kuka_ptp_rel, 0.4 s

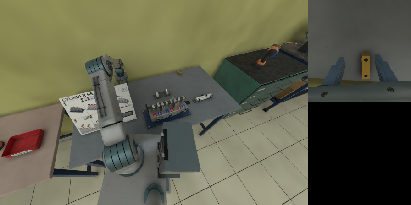R joints 67 61 -15 66 17 55 -25, 231 -627 66, 1 1 -100, 86 50 1, 54. Torso joints 604. Base. Head -89 54. Camera -75 77 766, 1 -58 -81, -100 -2 0

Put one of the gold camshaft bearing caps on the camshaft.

PTP_REL {A1 -1.68, A2 2.02, A3 -0.75, A4 -2.94, A5 0.28, A6 0.63, A7 4.60}
